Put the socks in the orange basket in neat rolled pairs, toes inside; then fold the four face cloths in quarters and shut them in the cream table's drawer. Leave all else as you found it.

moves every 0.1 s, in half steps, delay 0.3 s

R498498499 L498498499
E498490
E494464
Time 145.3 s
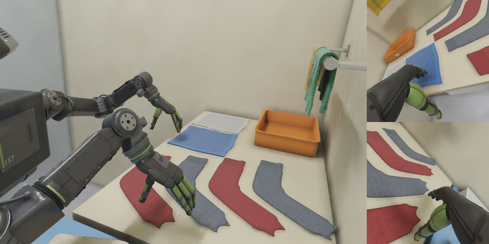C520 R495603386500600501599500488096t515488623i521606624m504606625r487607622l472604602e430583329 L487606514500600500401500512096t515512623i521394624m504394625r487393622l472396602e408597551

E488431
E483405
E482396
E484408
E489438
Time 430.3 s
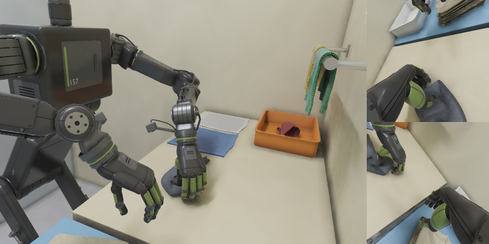C520 R480593365500600500600500506034t515522624i521571625m504571626r488572621l473573609e388522335 L506616418496599511469489594035t515478625i521428626m504428625r487428622l472425609e505557513

L495498509485500496500t499496500i500506500m500505500r500506500l500505500e493512529
L498498510485500496500t499496500i500506500m500505500r500506500l500505500e491512530
L498498510485500496500t500496500i500506500m500505500r500506500l500506500e491512530
L497498512485500496500t500495500i500507500m500505500r500506499l500506500
L496498511485500496500t500495500i500507500m500505500r500506499l500506500
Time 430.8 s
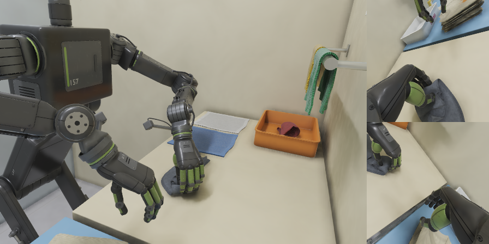C520 R480593365500600500600500506034t515522624i521571625m504571626r488572621l473573609e388522335 L506615420502600495469505595020t515472624i521438626m504436625r487438622l472434609e504560522

L498498510485500496500t500494500i500508499m500506500r500506500l500506500
L497500508488500497500t500494500i500509499m500506500r500505500l500506500
L497500508492500497500t500493500i500508498m500506500r501506500l500506500
Lt500495499m500507499r501506500l500506500
Lt500496499i499504499m500508499l501505500
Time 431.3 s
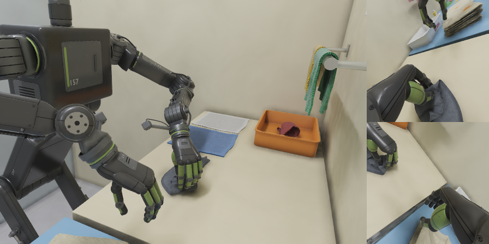C520 R480593365500600500600500506034t515522624i521571625m504571626r488572621l473573609e388522335 L505614421505598483469518593008t515467625i521445627m504443626r487446622l472442610e502562528

Lt500490497i499505498m501503498r500503499
Lt501483495i499508497m501503497
Lt501477493i499512496m501505497
Lt502476492i498513495m500506497
hold
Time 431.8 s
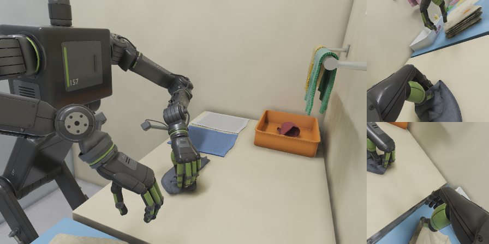C520 R480593365500600500600500506034t515522624i521571625m504571626r488572621l473573609e388522335 L505614422507598479470522593004t515466626i521448626m504448626r488452622l473451610e500564530

hold
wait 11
L499498503
L500496504496500500500
L500492509490502498500
L499488513485506496500
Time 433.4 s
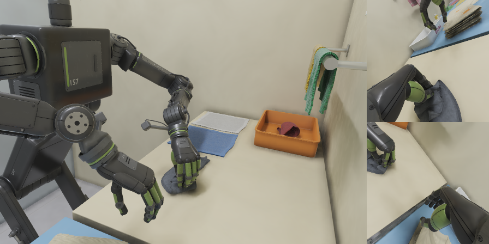C520 R480593365500600500600500506034t515522624i521571625m504571626r488572621l473573609e388522335 L505614422507598480470521593002t514465626i520449626m503447626r487452622l473451610e501564530

L498484516482508495500
L497480519478508494500
L496480521475510493500
L497484523478512494500
L498484525479514496500
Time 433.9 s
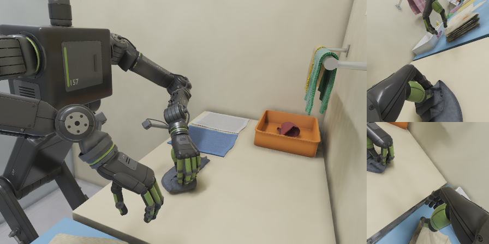C520 R480593365500600500600500506034t515522624i521571625m504571626r488572621l473573609e388522335 L505611424508594468475533591002t514465626i520449626m503447626r487452622l473451610e498564538

L500486526479514496500
L501488528479516496500
L499490529480516498500
L500490530480516498500
L500494530480516498500
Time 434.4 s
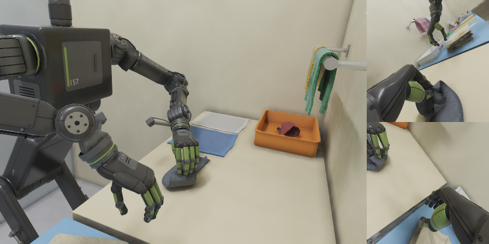C520 R480593365500600500600500506034t515522624i521571625m504571626r488572621l473573609e388522335 L505607429508587451486550585002t514465626i520449626m503447626r487453622l473451610e495562547

L499500533480518500500
L500504535483520501500
L501508537485520500500
L497514534485520500500
L497518528489518500500
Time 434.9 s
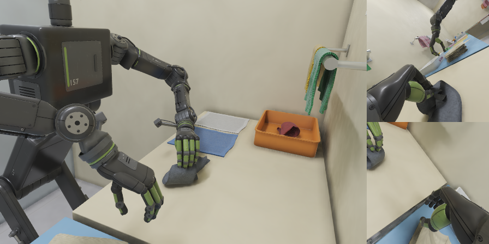C520 R480593365500600500600500506034t515522624i521571625m504571626r488572621l473573609e388522335 L504606437499575433501567575002t515465626i520449626m503447626r487453622l473451610e496554554

L498520520494514501500t502477492
L497520514498508501500
L498520510500506500500
L498516505
L499510503
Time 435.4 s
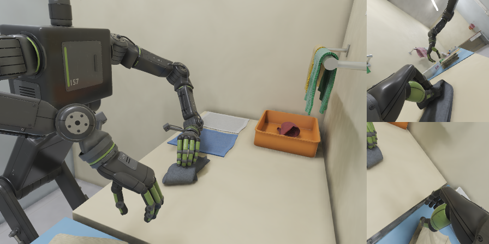C520 R480593365500600500600500506034t515522624i521571625m504571626r488572621l473573609e388522335 L504609444489568428511573567002t515464626i520449626m503447626r487453622l473451610e496553553

hold
L498500501
hold
hold
hold
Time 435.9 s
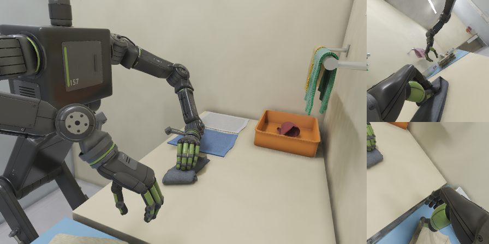C520 R480593365500600500600500506034t515522624i521571625m504571626r488572621l473573609e388522335 L504613445487568428513573567002t515464626i520449626m503447626r487453622l473451610e496554552

hold
hold
L497498499
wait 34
L498500505500506500500
L495500509500510500500
L494502511500512500500
L492504512500514500500
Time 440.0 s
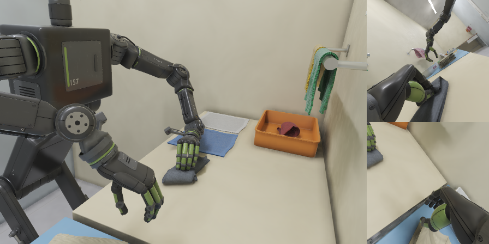C520 R480593365500600500600500506034t515522624i521571625m504571626r488572621l473573609e388522335 L503613445486568428514573567002t515464626i520449626m503447626r487453622l473451610e497554551

L494500511500514500500
L496500511500512500500
L497500508
hold
hold
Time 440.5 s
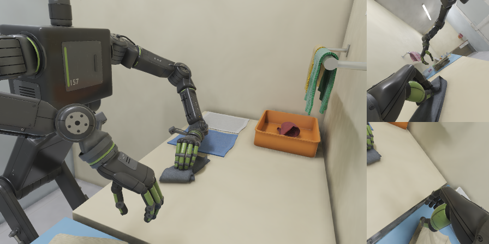C520 R480593365500600500600500506034t515522624i521571625m504571626r488572621l473573609e388522335 L502614448478568430521573565002t515464626i520449626m503447626r487453622l473451610e499553549

L498500501
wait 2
L497496499t502482493i501508497m501503497r500497500l499497500
L497490497t501495497i501497500m501495499r500489501l499491500
L497488499t500505499i501488500m501489500r500486500l499485500
L497490499t500507499i500485500m500489499l500485500
L497492499t500508500i500487498m500493500r500491500l500492500
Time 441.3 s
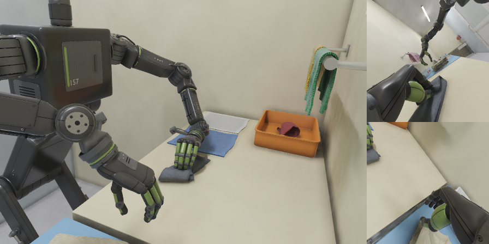C520 R480593365500600500600500506034t515522624i521571625m504571626r488572621l473573609e388522335 L502614448477568430522573564002t515465625i521449626m503446626r487451622l472449610e499552549

L499494498t500504500i500494499l501495500
L500496500i500499500r500497500
hold
L500496504
L500496511502500499500
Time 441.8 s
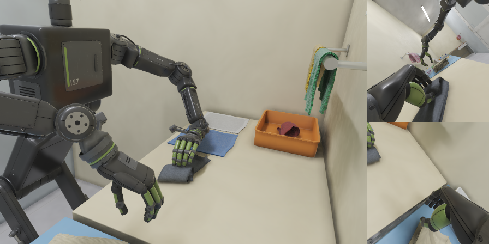C520 R480593365500600500600500506034t515522624i521571625m504571626r488572621l473573609e388522335 L502612447477568430522573565023t515472624i521434625m504434625r487435622l472433610e499552550

L504498520505502498500
L508496527509500496500
L508490523515500495500
L502486514521500493500
L499476507528500490500
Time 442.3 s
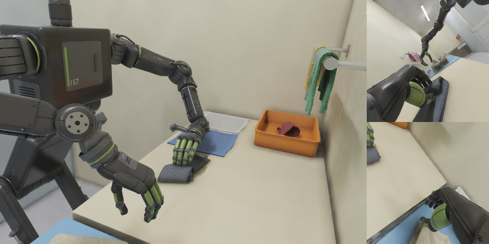C520 R480593365500600500600500506034t515522624i521571625m504571626r488572621l473573609e388522335 L502612450477569432522572566023t515472624i521434625m504434625r487434622l473432610e499550551

L497466503532500488500
L497464499533500490500
L497470497533498490500
L497476493534494492500
L495478489534488492500
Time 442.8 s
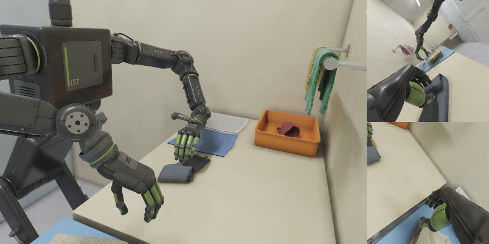C520 R480593365500600500600500506034t515522624i521571625m504571626r488572621l473573609e388522335 L503607454484586451527552581023t515472624i521434625m504434625r487434622l473432610e502534553

L495480483532486493500
L494484481532486493500
L496488480528488494500
L497490484522492495500e503440433
L495492485518494496500e501462447
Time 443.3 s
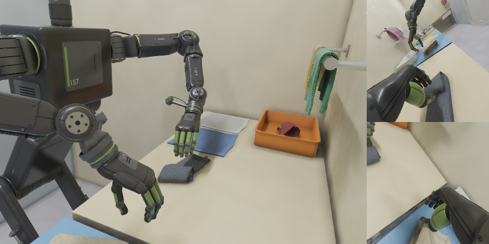C520 R480593365500600500600500506034t515522624i521571625m504571626r488572621l473573609e388522335 L503602452493597475523526594023t515472624i521434625m504434625r487434622l473432610e506515544

L495494485516492497500e500470450
L495494483516492497500e498474446
L494494481516492497500e496476447
L496496480516492497500e496480451
L498496486512494497500e496484460
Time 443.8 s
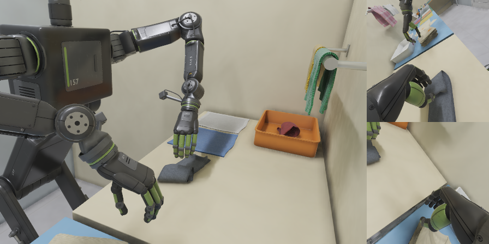C520 R480593365500600500600500506034t515522624i521571625m504571626r488572621l473573609e388522335 L503600447499600497515503599023t515472624i521434625m504434625r487434622l473432610e507498524

L497498493508496499500e497490473
hold
L499498503
hold
hold
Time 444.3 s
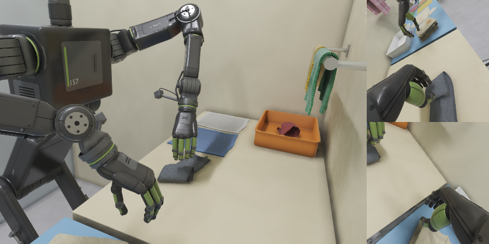C520 R480593365500600500600500506034t515522624i521571625m504571626r488572621l473573609e388522335 L503600443501600508510492599023t515472624i521434625m504434625r487434622l473432610e506494515

hold
hold
L497498499
L492496492496502500500
L488492481490502502500
L481490471485504505500e507518501
